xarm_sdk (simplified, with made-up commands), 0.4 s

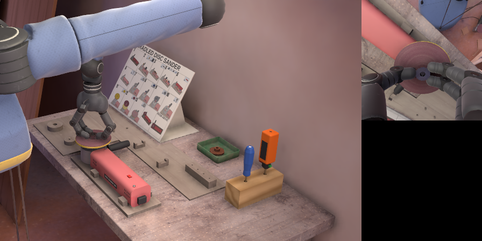R 508 20 99, 0 -1 -100, -44 90 0, 20, tips 0 -22 158, 15 20 160, -15 21 160. Base. Camera -508 -1361 1026, 65 62 -45, 71 -71 5
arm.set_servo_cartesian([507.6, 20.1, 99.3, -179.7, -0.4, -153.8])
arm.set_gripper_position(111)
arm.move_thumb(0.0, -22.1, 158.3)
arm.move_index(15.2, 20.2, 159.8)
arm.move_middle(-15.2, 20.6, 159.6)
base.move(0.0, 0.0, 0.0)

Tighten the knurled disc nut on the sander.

arm.set_servo_cartesian([506.9, 20.6, 99.1, -179.7, 0.3, -199.2])
arm.set_gripper_position(25)
arm.move_thumb(0.0, -13.8, 154.1)
arm.move_index(15.2, 13.2, 156.9)
arm.move_middle(-15.2, 13.5, 156.8)
base.move(-0.1, 0.0, 0.0)
